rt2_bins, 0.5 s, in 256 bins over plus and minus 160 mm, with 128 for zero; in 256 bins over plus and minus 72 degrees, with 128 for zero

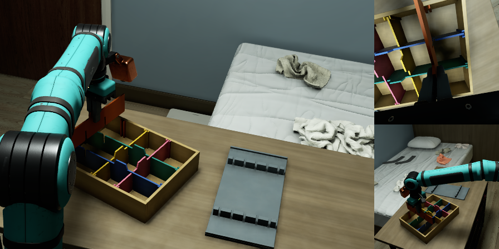R 822 -18 153, 0 0 -100, 53 85 0, 4. Camera -385 -204 1020, 81 -4 -59, 0 -100 7

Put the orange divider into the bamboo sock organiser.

0 128 130 120 128 128 127 255
